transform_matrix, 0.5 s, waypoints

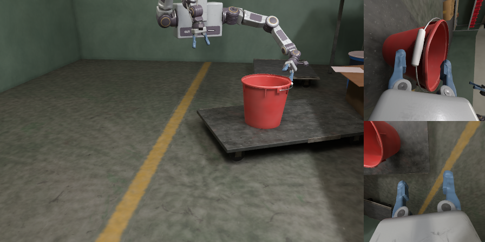R 351 -74 587, 10 13 -99, 16 -98 -12, 72. L 422 442 390, 65 -59 -47, 3 -60 80, 72. Base. Camera 2025 -559 872, -90 20 -39, 22 97 -2
right matrix: 0.981 0.165 0.099 0.351 0.151 -0.979 0.134 -0.074 0.119 -0.117 -0.986 0.587; gripper: 0.072
left matrix: 0.757 0.034 0.653 0.422 0.538 -0.599 -0.593 0.442 0.371 0.800 -0.472 0.390; gripper: 0.072
base: 0.000 0.000 0.000

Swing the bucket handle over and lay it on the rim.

right matrix: 0.981 0.165 0.099 0.352 0.151 -0.979 0.135 -0.074 0.119 -0.117 -0.986 0.587
left matrix: 0.762 0.030 0.647 0.364 0.520 -0.625 -0.583 0.492 0.387 0.780 -0.491 0.440
